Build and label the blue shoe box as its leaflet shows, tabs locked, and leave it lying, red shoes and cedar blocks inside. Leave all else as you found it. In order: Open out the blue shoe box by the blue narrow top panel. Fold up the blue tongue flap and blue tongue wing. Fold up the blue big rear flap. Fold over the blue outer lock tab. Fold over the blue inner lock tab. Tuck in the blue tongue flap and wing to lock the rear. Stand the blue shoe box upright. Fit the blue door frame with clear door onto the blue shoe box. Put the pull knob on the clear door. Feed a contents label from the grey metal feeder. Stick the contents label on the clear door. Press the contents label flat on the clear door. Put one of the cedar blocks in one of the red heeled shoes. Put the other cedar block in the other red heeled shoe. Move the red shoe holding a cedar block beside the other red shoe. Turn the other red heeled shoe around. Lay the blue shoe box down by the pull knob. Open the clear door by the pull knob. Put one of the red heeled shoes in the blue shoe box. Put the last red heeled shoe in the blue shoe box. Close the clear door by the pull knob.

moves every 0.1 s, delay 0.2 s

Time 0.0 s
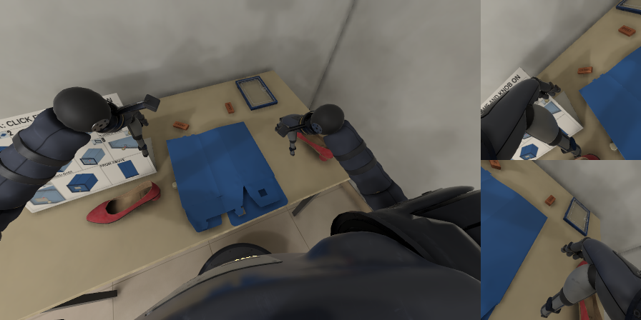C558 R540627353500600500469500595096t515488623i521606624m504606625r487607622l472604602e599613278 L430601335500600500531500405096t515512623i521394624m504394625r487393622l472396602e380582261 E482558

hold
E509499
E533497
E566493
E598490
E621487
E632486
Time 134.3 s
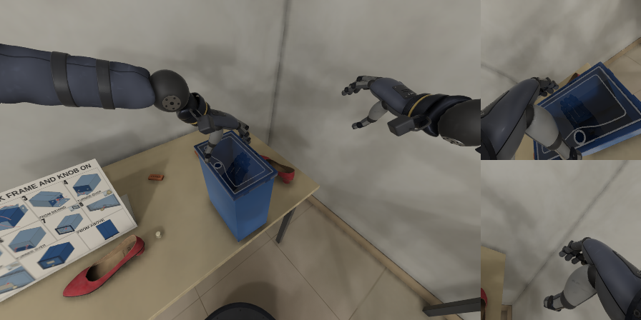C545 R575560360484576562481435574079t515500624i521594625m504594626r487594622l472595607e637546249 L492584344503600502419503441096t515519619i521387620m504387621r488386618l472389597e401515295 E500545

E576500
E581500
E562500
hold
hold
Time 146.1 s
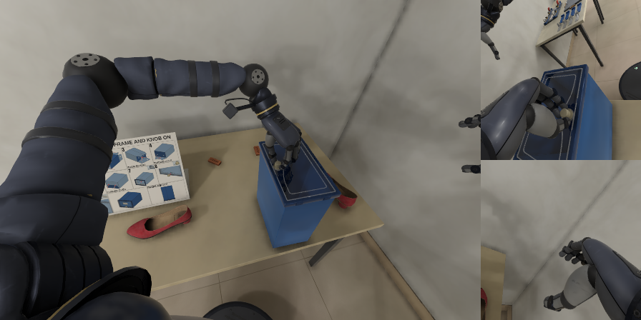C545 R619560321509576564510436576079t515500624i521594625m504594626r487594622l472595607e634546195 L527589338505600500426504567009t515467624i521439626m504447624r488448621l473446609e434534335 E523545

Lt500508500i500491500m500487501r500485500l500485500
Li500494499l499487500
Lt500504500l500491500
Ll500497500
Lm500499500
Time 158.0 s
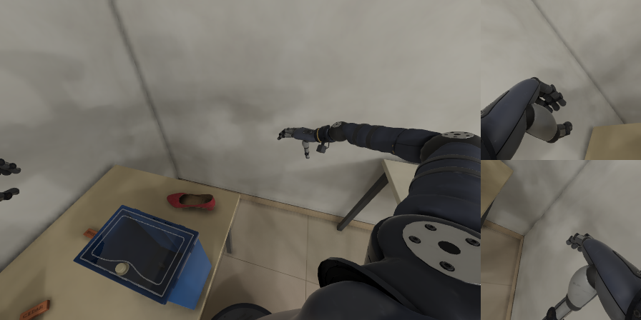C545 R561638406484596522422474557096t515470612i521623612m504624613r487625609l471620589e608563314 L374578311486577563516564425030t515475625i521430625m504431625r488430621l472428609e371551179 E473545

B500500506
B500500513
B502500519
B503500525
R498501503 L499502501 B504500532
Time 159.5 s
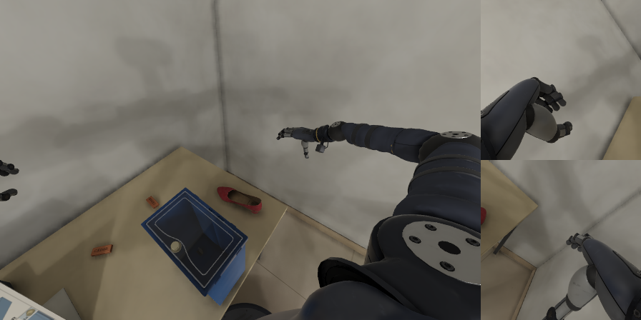C545 R560638407484596523422474557096t515470612i521623612m504624613r487625609l471620589e610563314 L374578311486576563516565425030t515475625i521430625m504431625r488430621l472428609e368551187 E473545

B508500580
B508501582
B509501583
B509501584
B509501584
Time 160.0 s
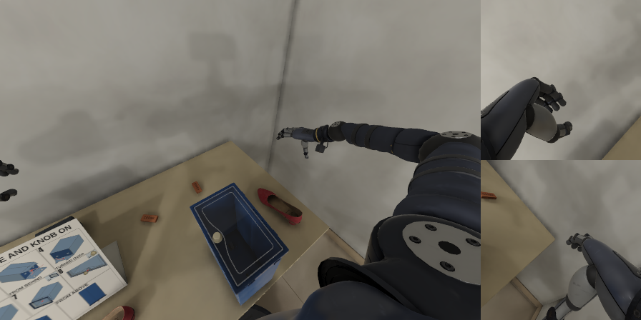C545 R560638407484596522422474557096t515470612i521623612m504624613r487625609l471620589e611563313 L374578311486576563516565425030t515475625i521430625m504431625r488430621l472428609e368552187 E473545

B509501584
B509501584
B509501583
L500500499500499500500 B509501581
B508501578
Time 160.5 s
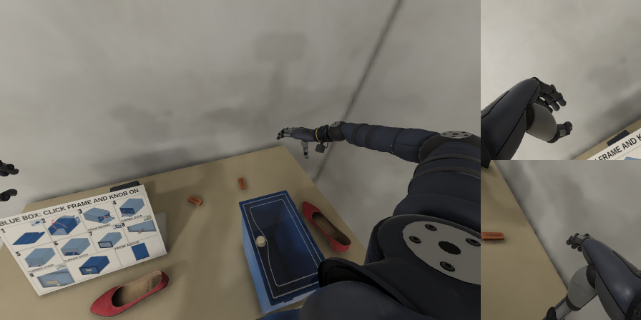C545 R560638407484596522422474557096t515470612i521623612m504624613r487625609l471620589e611563313 L374578311486576563516565425030t515475625i521430625m504431625r488430621l472428609e368552187 E473545

B508501576
B508500573
B508500569
B507500566
B506500562
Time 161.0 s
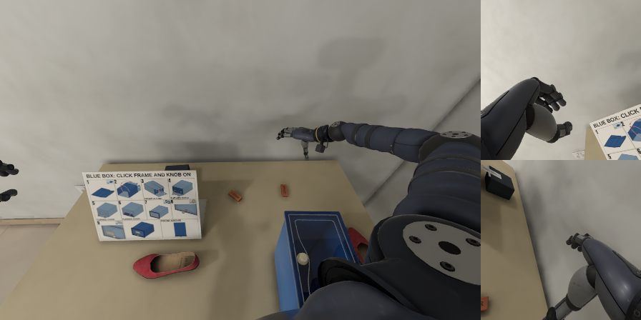C545 R560637407484596523422474557096t515470612i521623612m504624613r487625609l471620589e610563314 L374578311486576563517565426030t515475625i521430625m504431625r488430621l472428609e368552187 E473545

B506500557
R501499499 B506500552
B505500547
R501500500 L501499501 B504500541
B504500535
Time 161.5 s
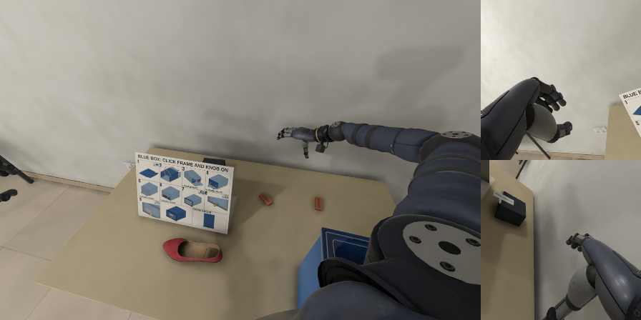C545 R560637407484596523422474557096t515470612i521623612m504624613r487625609l471620589e610563315 L374578311486576563517565426030t515475625i521430625m504431625r488430621l472428609e369552186 E473545

L501499500500501500500 B503500530
R501500500 B502500524
R501500499 L500500500 B502500517
R502500499 L501500501 B502500510
L501500501 B501500505
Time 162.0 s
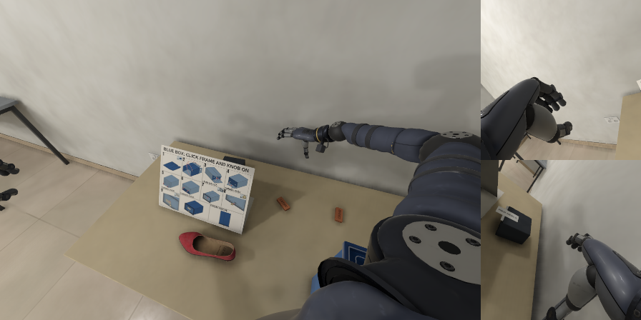C545 R560637407484596523422474557096t515470612i521623612m504624613r487625609l471620589e608563317 L374578311486576563516565425030t515475625i521430625m504431625r488430621l472428609e369551183 E473545

B500500509
B500500522
R498499499 L499500498 B500500539
B500500553
R496499500 L497501498 B500500562
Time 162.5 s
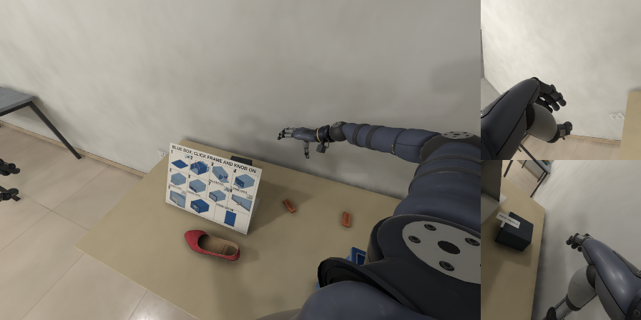C545 R560638407484596523422473557096t515470612i521623612m504624613r487625609l471620589e609563315 L374577311486576563516565425030t515475625i521430625m504431625r488430621l472428609e368551186 E473545

R498499500500500499500 B500500566
R500500500 B500500566
B500500560
B500500550
B500500535
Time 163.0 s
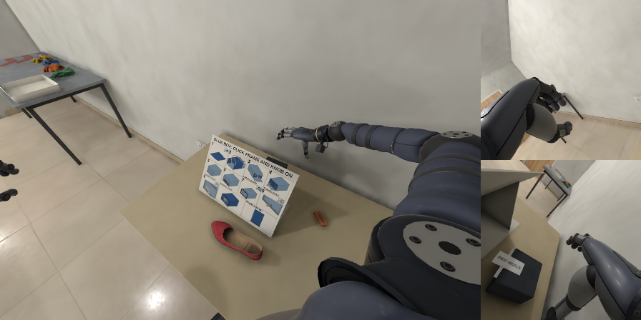C545 R560637407485596523422474557096t515470612i521623612m504624613r487625609l471620589e608563317 L374578311486576563516565425030t515475625i521430625m504431625r488430621l472428609e369552183 E473545

R502500500 B500500519
L502499502
R503500500
R502500500
hold
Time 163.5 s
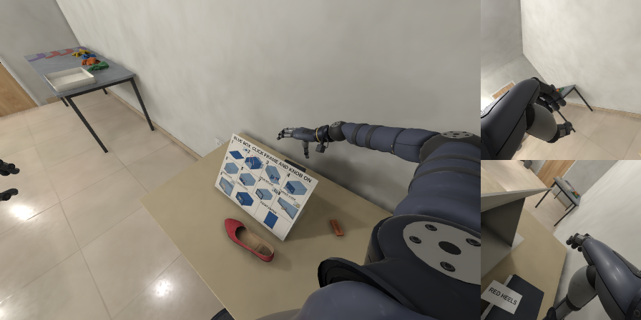C545 R560637407485596523422474557096t515470612i521623612m504624613r487625609l471620589e608563317 L374578311486576563516565425030t515475625i521430625m504431625r488430621l472428609e369551184 E473545

hold
hold
hold
hold
hold
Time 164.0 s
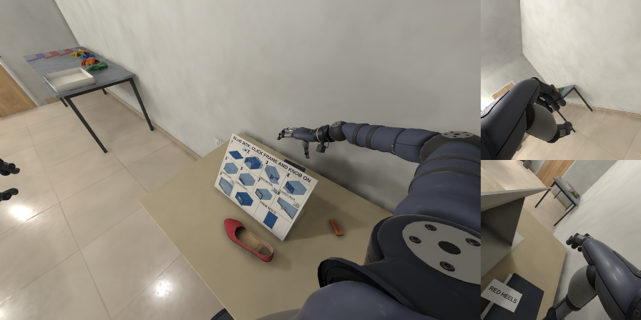C545 R561637407485596523422474557096t515470612i521623612m504624613r487625609l471620589e608563317 L374578311486576563516565425030t515475625i521430625m504431625r488430621l472428609e369551184 E473545

hold
hold
hold
hold
R503519498t500497498i500503498m500503498r500503498l499503497
R506539497t500497497e494526500
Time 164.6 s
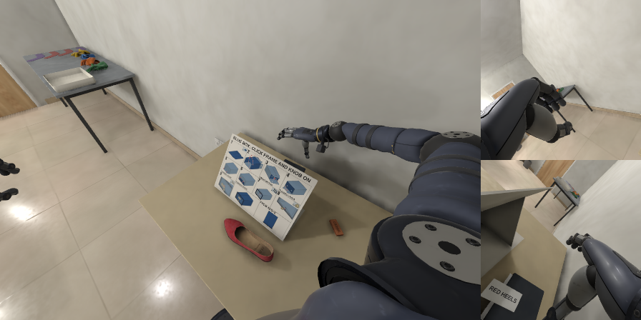C545 R561637407485596523422474557096t515470612i521623612m504624613r487625609l471620589e608563317 L374577311486576563516565425030t515475625i521430625m504431625r488430621l472428609e369551184 E473545

R507547497i500503498r500502498e491534501
R508547496i500501499m500501499e490535499
R507545497e487537498
R506544496e484539496
R503539497e481536498
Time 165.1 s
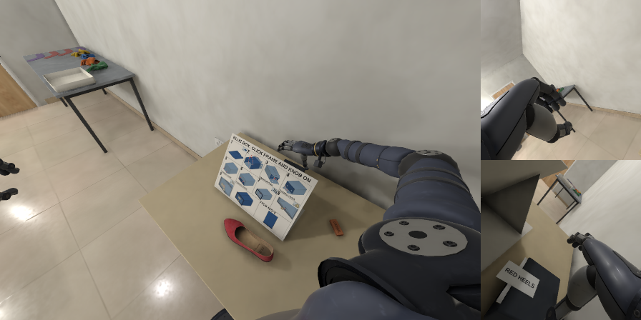C545 R563656406484596522422474557096t515467609i521627610m504627611r487628607l470623586e604575317 L374577311486576563516565425030t515475625i521430625m504431625r488430621l472428609e369551184 E473545

R501534499e479532500
R500528501e478526501
R500522501e480520502
R498513500e487511501
hold
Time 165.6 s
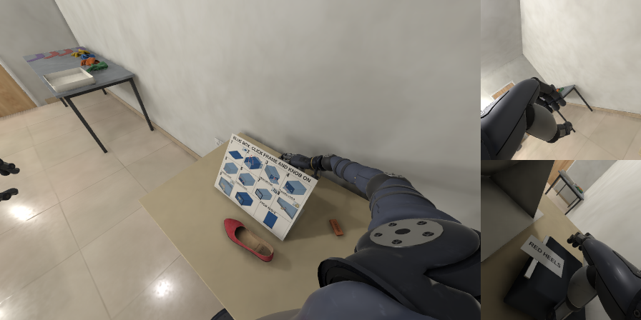C545 R565677405485596522422474557096t515465608i521627610m504628611r487628607l470623586e593594317 L374577311486576563516565425030t515475625i521430625m504431625r488430621l472428609e369551184 E473545

hold
Rt501502502
Ri500496504m500495504r500496503l501496504
Rt501502501i500488509m500488509r500488509l502489511
Ri500487509m500488509r500488509
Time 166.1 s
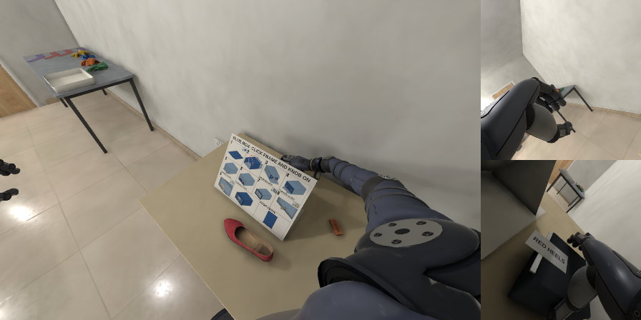C545 R566679405485596522422475557096t514465608i521627610m504627611r487628607l470623586e591596317 L374578312486576563516565426030t515475625i521430625m504431625r488430621l472428609e369551184 E473545

R496503502i500495503m500487508r500489508l501490508
Rt501508506i500495502m500500498r500499500l500498502
Rm500502497r500498501
Rt500509506
Rt499507504m500499499r501499500
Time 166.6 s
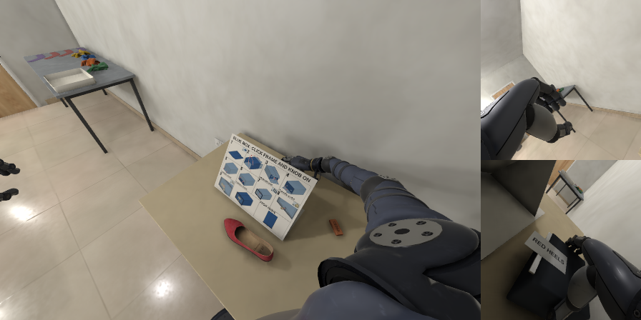C545 R566679405484596523422474557096t515466609i521621615m504620618r487620614l472611597e591597317 L374577312486576563516565426030t515475625i521430625m504431625r488430621l472428609e369551185 E473545

Rt499506503m500498500r501498501
hold
Rt500507504r500499500
R496503502499500500500t500505504i500496502m500499501r500499500
R496501501498502499500t500502501i500499500m500499500
R495498501497504497500t500499498i500501499m500501499r500501500l500501499
R495496501495503495500t501497497i500502499m500502498r500502499l500502498e508490500
R494494501494502493500t501497497i500503498m500503497r500502498l500503497
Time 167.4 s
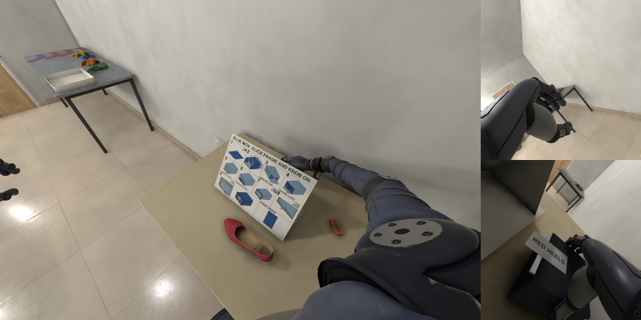C545 R566679405486597522423476558096t513467610i521622614m504621616r488621613l471612597e592596317 L374577312486576563516565426030t515475625i521430625m504431625r488430621l472428609e369551184 E473545

R494495502493502491500
R496497502493502491500
R497498502495501495500t499500500
Rt499500499
hold
